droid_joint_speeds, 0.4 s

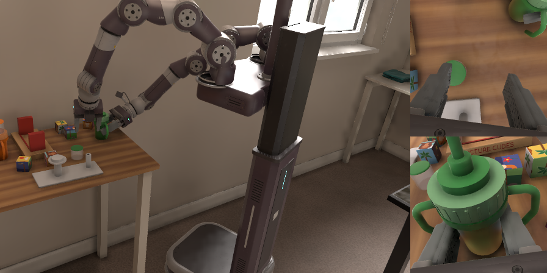R joints -36 100 21 20 123 39 34, 506 283 43, 30 87 -40, 95 -32 0, 47. L joints 43 49 28 82 56 27 49, 432 421 123, 31 -22 -92, -59 -81 0, 64. Torso joints 823. Base. Camera -596 1341 804, 45 -77 -45, -83 -55 12

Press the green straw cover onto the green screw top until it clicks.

[0.00, 0.00, -0.01, 0.00, 0.00, 0.00, 0.00, 0.59, 0.17, 0.10, 0.62, -0.53, 1.39, -0.08, -0.64, 0.32, 0.000, 0.000, 0.000, 0.000]
